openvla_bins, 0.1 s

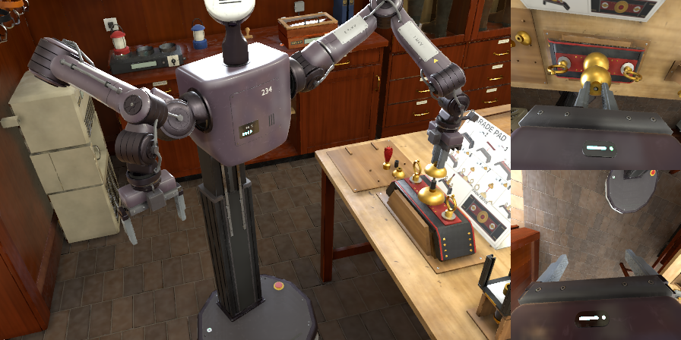R -219 125 1000, 7 82 57, 81 -38 45, 110. L 568 -24 1390, 1 83 56, 22 54 -81, 21. Base. Camera 1061, -7 -82 -57

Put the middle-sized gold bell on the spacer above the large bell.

128 128 128 128 128 128 255 128 128 129 128 128 128 0 128 128 128
